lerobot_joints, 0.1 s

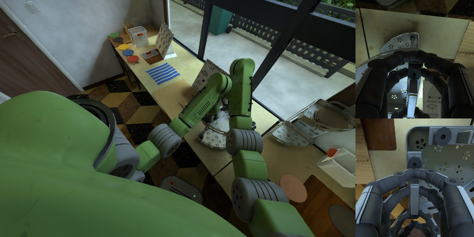R joints -19 35 35 45 115 154 -109, 611 -12 337, 0 0 -100, -46 -89 0, 0, tips 18 -6 142, 18 4 141, -18 12 146, -18 -13 146. L joints -20 -9 86 36 120 148 25, 499 47 317, -1 -1 -100, 42 91 -1, 0, tips 18 8 141, 18 -2 139, -18 -16 145, -18 17 145. Torso joints 829. Base. Camera 97 32 901, 47 24 -85, 45 -89 0
{"right_j1.pos": -19.4, "right_j2.pos": 35.2, "right_j3.pos": 35.0, "right_j4.pos": 44.8, "right_j5.pos": 114.7, "right_j6.pos": 153.8, "right_j7.pos": -108.5, "right_grip.pos": 0, "right_thumb_x.pos": 18.4, "right_thumb_y.pos": -5.9, "right_thumb_z.pos": 141.7, "right_index_x.pos": 18.4, "right_index_y.pos": 3.8, "right_index_z.pos": 140.6, "right_middle_x.pos": -18.4, "right_middle_y.pos": 12.0, "right_middle_z.pos": 145.7, "right_ring_x.pos": -18.4, "right_ring_y.pos": -13.2, "right_ring_z.pos": 145.6, "left_j1.pos": -19.7, "left_j2.pos": -8.6, "left_j3.pos": 85.7, "left_j4.pos": 35.6, "left_j5.pos": 120.2, "left_j6.pos": 147.9, "left_j7.pos": 24.9, "left_grip.pos": 0, "left_thumb_x.pos": 18.4, "left_thumb_y.pos": 7.6, "left_thumb_z.pos": 141.3, "left_index_x.pos": 18.4, "left_index_y.pos": -2.2, "left_index_z.pos": 139.0, "left_middle_x.pos": -18.4, "left_middle_y.pos": -16.3, "left_middle_z.pos": 145.2, "left_ring_x.pos": -18.4, "left_ring_y.pos": 16.8, "left_ring_z.pos": 145.4, "t1.pos": 828.5, "forward.pos": 0.0, "left.pos": 0.0, "turn_left.pos": 0.0}

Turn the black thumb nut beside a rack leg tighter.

{"right_j1.pos": -19.4, "right_j2.pos": 35.1, "right_j3.pos": 35.1, "right_j4.pos": 44.9, "right_j5.pos": 114.7, "right_j6.pos": 153.9, "right_j7.pos": -108.6, "right_grip.pos": 0, "right_thumb_x.pos": 18.4, "right_thumb_y.pos": -1.9, "right_thumb_z.pos": 139.7, "right_index_x.pos": 18.4, "right_index_y.pos": -3.2, "right_index_z.pos": 137.6, "right_middle_x.pos": -18.4, "right_middle_y.pos": -9.0, "right_middle_z.pos": 135.7, "right_ring_x.pos": -18.4, "right_ring_y.pos": 7.8, "right_ring_z.pos": 135.6, "left_j1.pos": -19.8, "left_j2.pos": -9.2, "left_j3.pos": 86.4, "left_j4.pos": 35.4, "left_j5.pos": 120.6, "left_j6.pos": 147.1, "left_j7.pos": 22.0, "left_grip.pos": 0, "left_thumb_x.pos": 18.4, "left_thumb_y.pos": 6.6, "left_thumb_z.pos": 140.3, "left_index_x.pos": 18.4, "left_index_y.pos": -0.2, "left_index_z.pos": 138.0, "left_middle_x.pos": -18.4, "left_middle_y.pos": 3.7, "left_middle_z.pos": 136.2, "left_ring_x.pos": -18.4, "left_ring_y.pos": -4.2, "left_ring_z.pos": 136.4, "t1.pos": 828.5, "forward.pos": 0.1, "left.pos": 0.1, "turn_left.pos": 0.0}
